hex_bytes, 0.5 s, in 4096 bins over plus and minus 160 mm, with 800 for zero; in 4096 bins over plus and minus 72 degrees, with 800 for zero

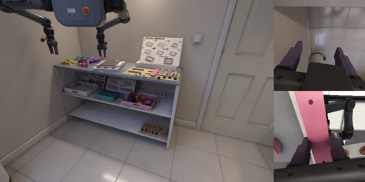R -383 298 1513, 1 100 0, 99 -1 -15, 43. L -850 248 1394, 0 100 0, 86 0 -52, 76. Base. Camera 1239, 0 44 90, 100 -1 0

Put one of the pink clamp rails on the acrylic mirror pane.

8846578678078087E7A5A8008008008008008002FD800800800
